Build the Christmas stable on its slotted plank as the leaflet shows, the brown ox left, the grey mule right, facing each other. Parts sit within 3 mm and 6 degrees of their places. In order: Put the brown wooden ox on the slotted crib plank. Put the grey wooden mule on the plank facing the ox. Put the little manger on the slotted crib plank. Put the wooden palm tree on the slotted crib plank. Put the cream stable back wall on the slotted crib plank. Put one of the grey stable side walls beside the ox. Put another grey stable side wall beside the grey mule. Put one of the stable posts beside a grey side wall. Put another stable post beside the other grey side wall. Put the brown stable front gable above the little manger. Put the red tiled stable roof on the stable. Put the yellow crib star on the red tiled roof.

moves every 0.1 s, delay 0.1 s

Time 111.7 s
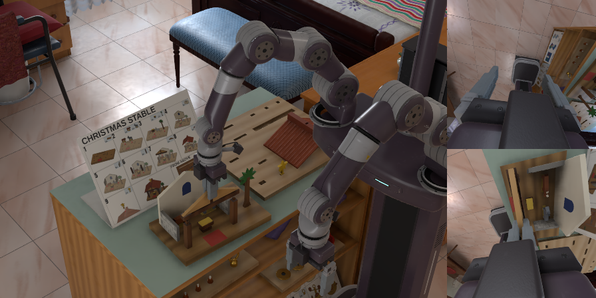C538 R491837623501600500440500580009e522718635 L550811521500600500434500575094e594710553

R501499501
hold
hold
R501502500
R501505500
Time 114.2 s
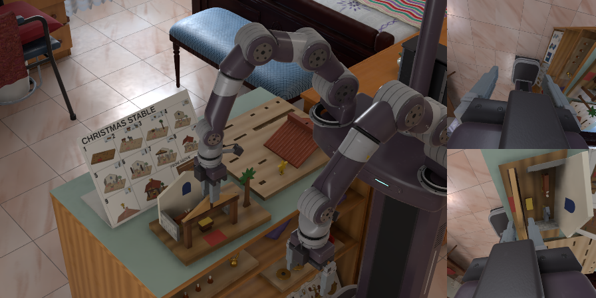C538 R491837624500600500440500580028e521719635 L550811521500600500434500575094e594710553

R515473528500506500500e513474518 Le499502499
R521485540501511499500
R524496548501515499500
R526504552501518498514
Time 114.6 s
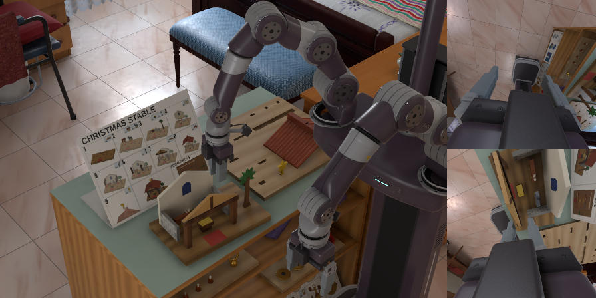C538 R498828636501600500449500586028e527708643 L550811521500600500434500575094e594710553

R527507553501519498500
R528507552501519499500
R528507552501519499500
R529507552501519499500
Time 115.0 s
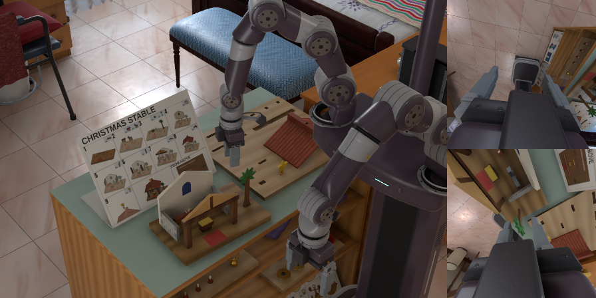C538 R508831658502600500474501596042e528707656 L550811521500600500434500575094e594710553

R530507551501520499500
R532507550501520498500
R534507549501519498500
R534507548501519498500
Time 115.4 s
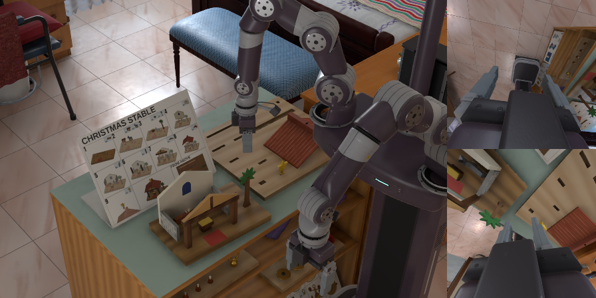C538 R521834678504600499502501600042e531708673 L550811521500600500434500575094e594710553

R535506547501519498500
R536506546501519499500
R537505545501519499500
R538505544501520498500
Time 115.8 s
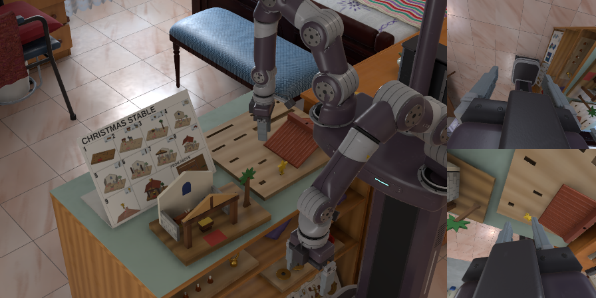C538 R536838697505600497529501596042e538711691 L550811521500600500434500575094e594710553

R539505544501520498500
R541505543501519498500
R541505542500519498500
R541505542500519498500
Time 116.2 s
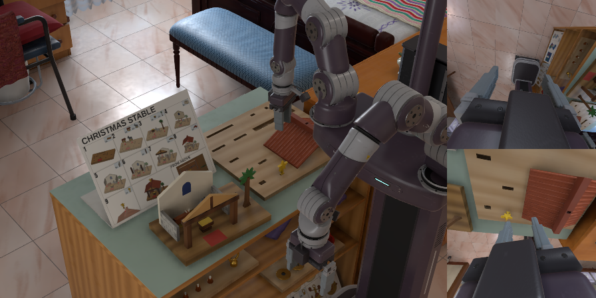C538 R552841715505600495554501584042e552714706 L550811521500600500434500575094e593710553

R542507542501519498500
R540511539501517499500
R535518535500513499500
R526522527500508499500
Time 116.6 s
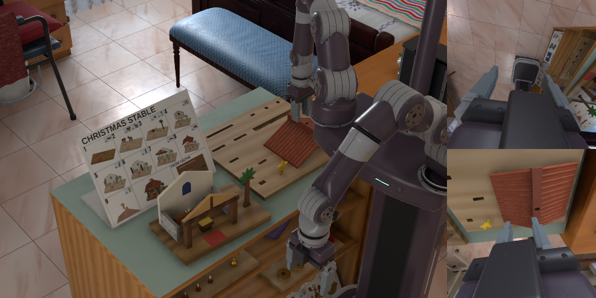C538 R568845731505600493574501568042e566719717 L550811521500600500434500575094e593710553

R515521515
R507515506
hold
hold
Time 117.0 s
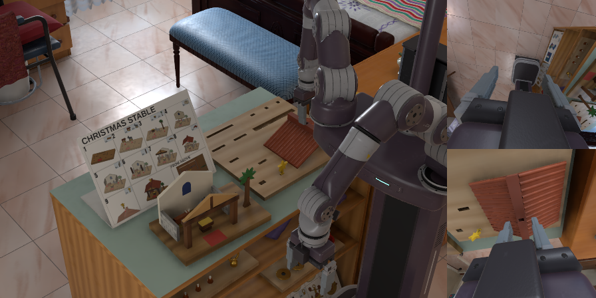C538 R573853737505600493577501564042e572728724 L550811522500600500434500575094e593710553

hold
hold
hold
hold
R500500499
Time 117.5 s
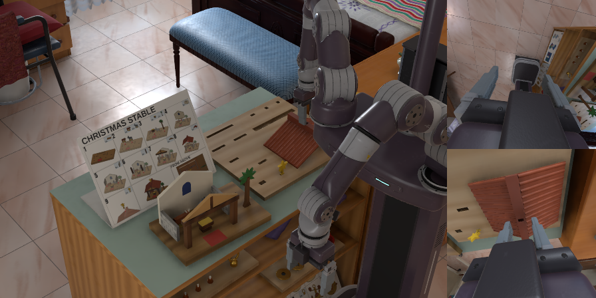C538 R573853737505600493577500564042e572728724 L550811522500600500434500575094e593710553

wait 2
R501499499
hold
R501500499
R500507500
R500515500
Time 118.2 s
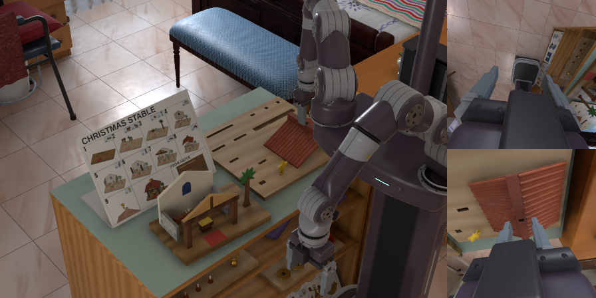C538 R573853736505600493577500564042e572728724 L550811522500600500434500575094e593710553

R500517500
R501514500
R501507500
hold
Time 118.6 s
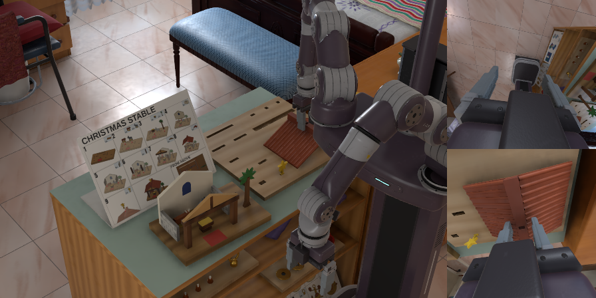C538 R573860737506600493577500564042e571734726 L550811522500600500434500575094e593710553

hold
R500499499500500500460
R500499500500500500460
R501499500500500500470
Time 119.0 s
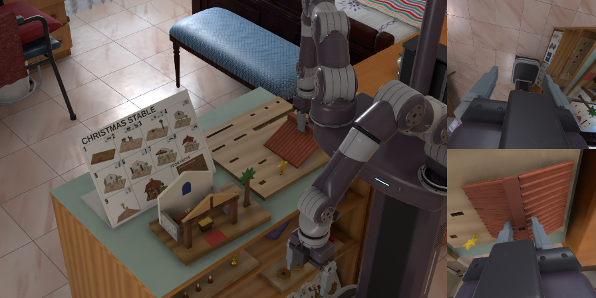C538 R573861736506600493577500564030e571735727 L550811521500600500434500575094e593710553

hold
hold
hold
R501493499
R501486500
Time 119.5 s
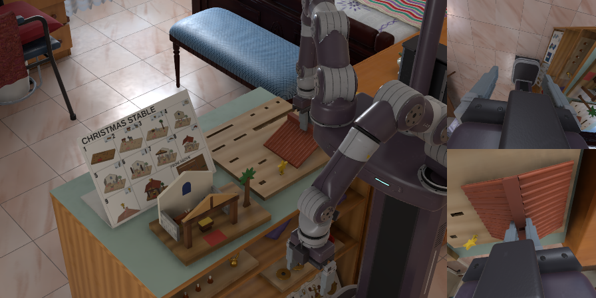C538 R573861737506600493577500564020e571735727 L550811522500600500434500575094e593710553

R501476500
R501467499
R500455498
R500447498
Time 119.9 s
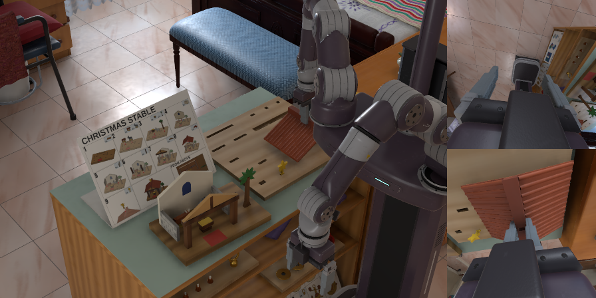C538 R573852737506600493577500564020e572727723 L550811522500600499434500575094e594710553

R498443497
R494444494500501500500
R483451485
R471460476
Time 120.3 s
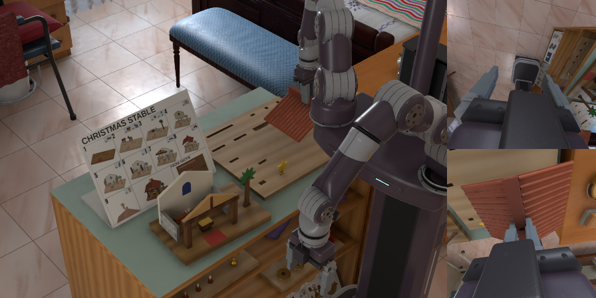C538 R572829736506600494577500564020e572708710 L550811521500600499434500575094e593710553

R462474469
R457486465
R456494463499501501500
R455496463
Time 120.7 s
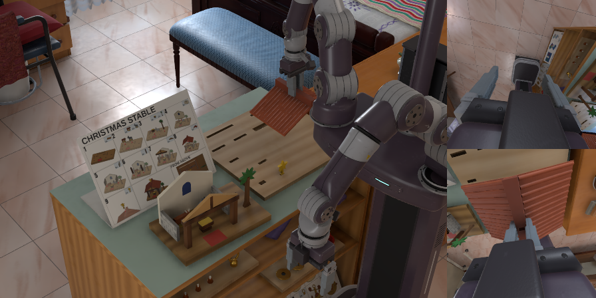C538 R557817724507600494577499563020e565699696 L550811521500600499434500575094e593710553

R456496462
R456496461
R457496460
R458496459499501501500
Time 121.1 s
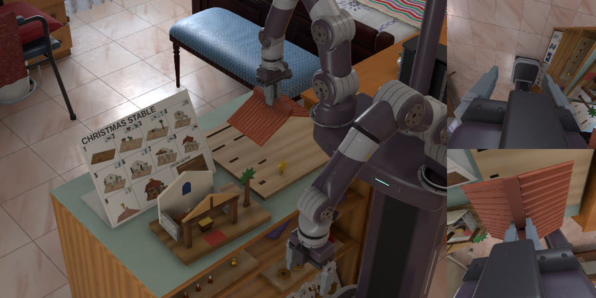C538 R538816709507600494578498563020e555697687 L550811521500600499434500575094e593710553

R460495458
R461495457
R462495455
R463496454
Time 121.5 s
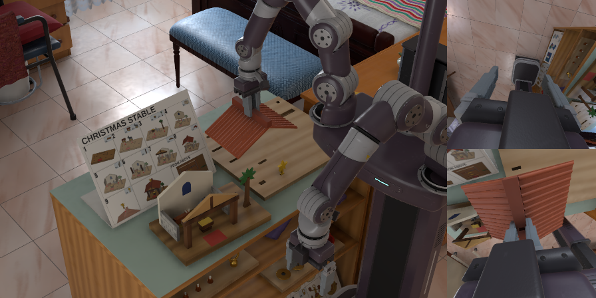C538 R521815692507600495579498562020e547697677 L550811521500600499434500575094e593710553

R466496453498501501500
R467495453
R468495452
R468495451
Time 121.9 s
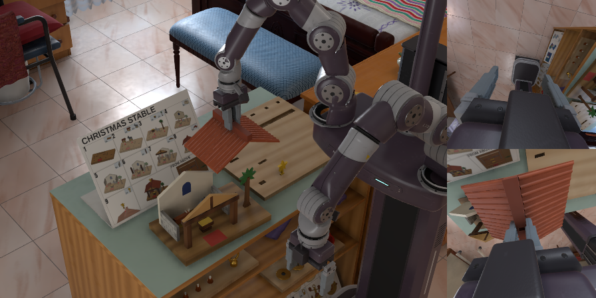C538 R506814673507600494579498561020e540698667 L550811521500600499434500575094e594710553

R470496450
R470496449499501501500
R470501450
R472509454
